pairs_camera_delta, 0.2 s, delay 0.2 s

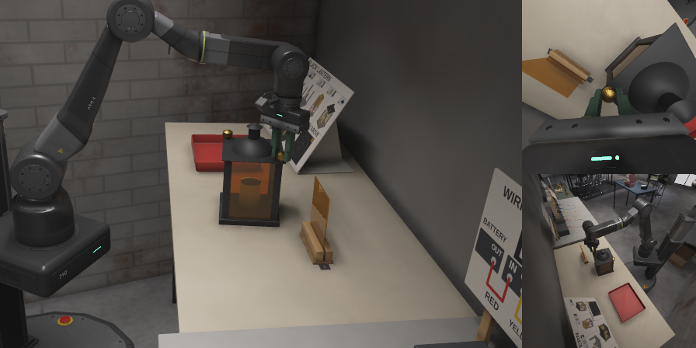R 50 -47 1410, -7 91 41, -80 -30 52, 25. Base. Camera 738, 8 -91 -42

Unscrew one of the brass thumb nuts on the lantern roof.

position x=-1 y=+0 z=+1 rotation rx=+3.9 ry=-46.4 rz=-21.2 grip=-25 | base forward=+0 left=+0 turn_left=+0.0
